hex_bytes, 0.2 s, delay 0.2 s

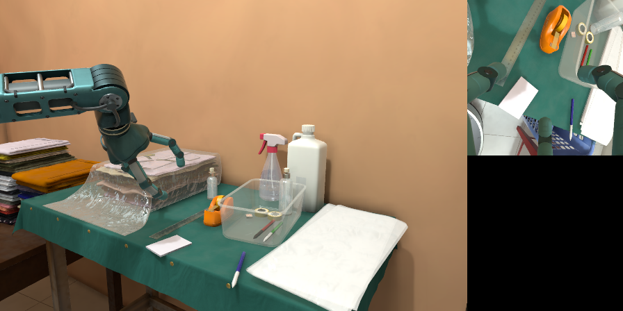R -156 203 726, 51 77 40, 80 -25 -54, 90, tips 0 -58 153, 44 25 153, -44 25 153. Camera 351, 0 21 98, 100 0 0

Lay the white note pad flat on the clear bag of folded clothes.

7B485E86C8727B674777B8007CF7F37F77F37F48097F37F3
